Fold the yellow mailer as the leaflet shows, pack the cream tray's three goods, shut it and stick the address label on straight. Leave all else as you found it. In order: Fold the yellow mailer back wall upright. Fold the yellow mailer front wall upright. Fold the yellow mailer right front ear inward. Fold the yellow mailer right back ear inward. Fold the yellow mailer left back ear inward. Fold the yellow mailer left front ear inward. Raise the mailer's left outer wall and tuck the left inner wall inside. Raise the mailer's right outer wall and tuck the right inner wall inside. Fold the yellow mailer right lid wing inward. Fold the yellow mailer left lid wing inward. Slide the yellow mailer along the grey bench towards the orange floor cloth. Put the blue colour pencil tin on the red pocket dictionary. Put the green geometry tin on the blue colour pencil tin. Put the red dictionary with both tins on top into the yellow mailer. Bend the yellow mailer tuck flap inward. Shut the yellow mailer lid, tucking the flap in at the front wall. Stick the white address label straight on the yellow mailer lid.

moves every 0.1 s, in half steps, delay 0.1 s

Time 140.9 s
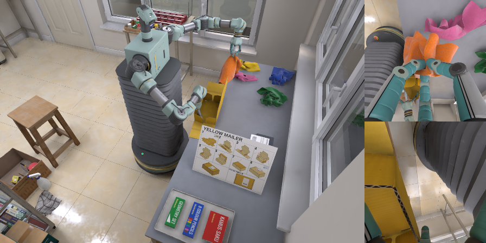C548 R510813558481597515442476578142t500390627i596555629m404555629e488747488 L596767672492598479598511517004t500511646i504495649m489492645e531711701

L499570531509494498500
L499570531509496496500
Rt500502501 L498572528509496496500
L498572526509498496500
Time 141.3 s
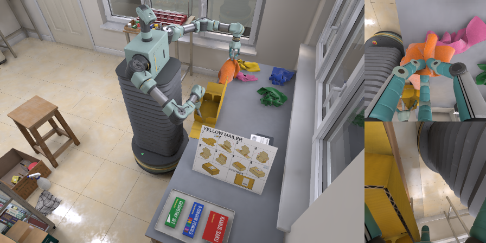C548 R510814559484598512442481579142t500390626i596555629m405555629e488748490 L596778677494598483598509520004t500511646i504495649m489492645e530715701

Rt500503501 L496572526
L497574524507500497500
L495574523509500498500
L497562522
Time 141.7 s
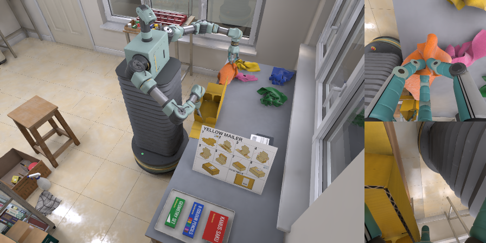C548 R511815559485598511442482579142t500390626i596555629m405555629e488748490 L595790681495599487598507521004t500511646i504495649m489492645e529719701

L499542522507500497500
L503518523
Rt500503502m499500500 L505504522
Rm499500499 L506494520
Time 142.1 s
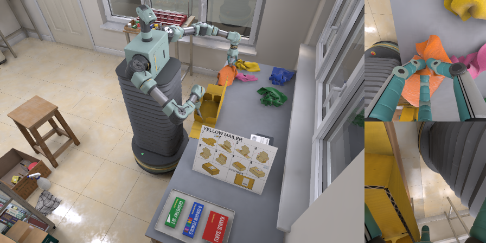C548 R511815559485598511442482579142t500390626i596555629m405555629e488748490 L596797685496599490598506521004t500511646i504495649m489492645e529723700

L506492520
Rt500504502 L506492520
L507492522
Rm499500499 L504492517
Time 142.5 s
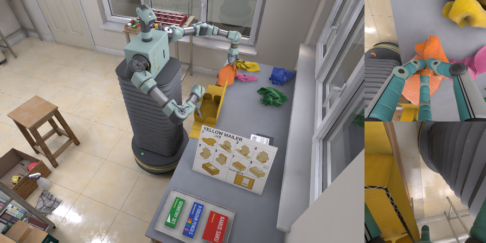C548 R510815559485598511442482579142t500390626i596555629m406555629e488748490 L597796688497599490598505521004t500511646i504495649m489492645e530723700

L502494511
Rt500504502
Rm498501498
Rt500505502
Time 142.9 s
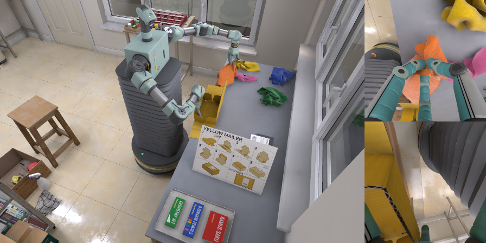C548 R511815559485598511442482579142t500390627i596555629m406554630e488748490 L597796689497599490598505521004t500511646i504495649m489492645e530723699

Rm497501498
hold
Rt500504502m498501498
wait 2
R489514506515500514500m501500500 L476496507500500500500
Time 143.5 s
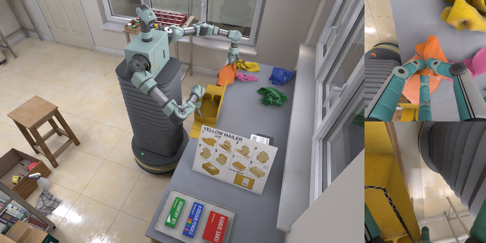C548 R511815559485598511442482579142t500391627i596555629m403556628e488748490 L597796689497599490598505521004t500511646i504495649m489492645e530723699

R490516506m500500499 L455496511498498500500
R490516506515502514500t500503502m499500499 L431496516
R492518507513504515500m497501498 L420496517
R492518507m496502497 L415496516498498502500
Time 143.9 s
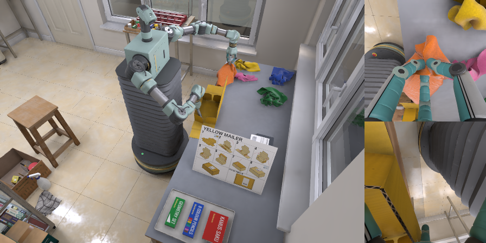C548 R511814559485598512442482580142t500391627i596555629m407554630e488748490 L593796690497599489598505521004t500511646i504495649m489492645e526722704

R493518505513504515500 L413496516
R493518505515504514500 L413496514495498503500
R493518503515504514500 L413494512
R495520503515504514500t500504503 L412494507493500503500
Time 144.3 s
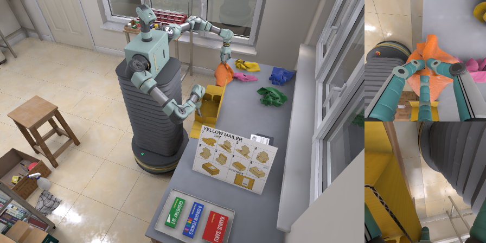C548 R511815560485598512444482581142t500391627i596555629m403556627e489748490 L580796693497599488597506522004t500511646i504495649m489492645e516717714

R495520503515504514500m501499500 L413496503493500503500
R496522501515506514500 L412498501491500504500
R496522501515506516500m500499500 L412498499491500504500
L413496495491500504500
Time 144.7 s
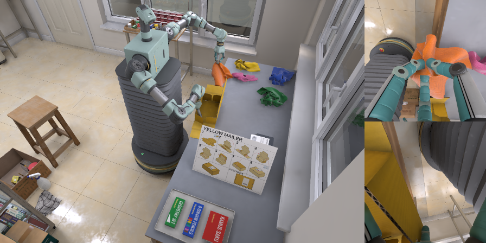C548 R512815560486598512446482582142t500390627i596555629m406555629e488748490 L567795693496599484597507522004t500511646i504495649m489492645e507711720

R494520499 L414496491491500504500
Rt500505503m497499498 L413496485489500506500
L417498478489500506500
Rm497499498 L418498474489500506500
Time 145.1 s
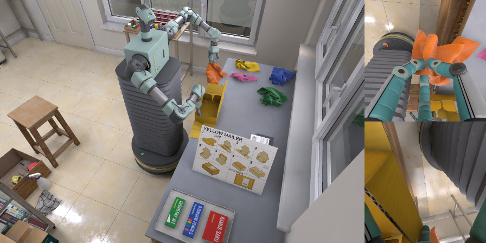C548 R512815560487598512447483583142t500390627i596555629m405556629e489748491 L554795692494598480597510522004t500511646i504495649m489492645e499704724

L419498470489500504500e462472514
L421496468489500504500
L424496465489500504500
L425496461489500504500
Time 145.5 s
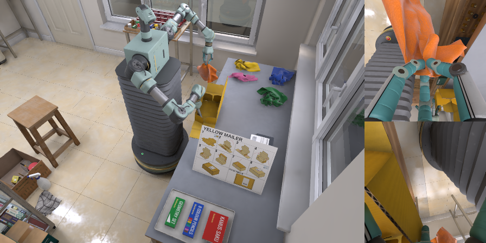C548 R512815560487598512447483583142t500391627i596555629m405555629e489748491 L541795688492596474597514521004t500511646i504495649m489492645e493698726

Rm497500498 L428498456491500504500
L429498452491500504500
L430498448491500504500
Rm498499499 L433498449491500504500
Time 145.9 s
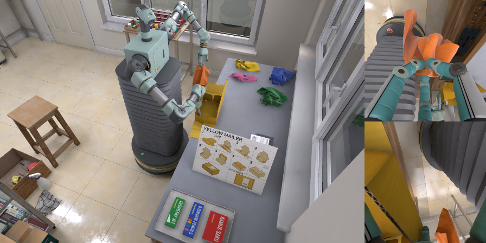C548 R512815560487598512447483583142t500391627i596555629m404556628e489748491 L530795682491595469597516520004t500511646i504495649m489492645e489695727

Rt500505504 L441498452491500502500
Rm499498500 L460498467
L481496484
Rm500498500
